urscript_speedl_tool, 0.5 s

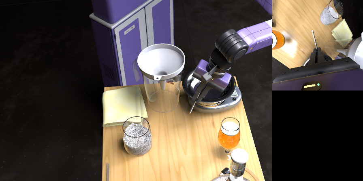R 120 1071 960, -36 93 8, -84 -36 40, 5. Camera 1217, -6 73 68, 100 8 0

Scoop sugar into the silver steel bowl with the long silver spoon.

speedl(in_tool([-0.017, 0.021, -0.030, -0.46, 0.31, 0.37]), a=5)
rq_move(255)
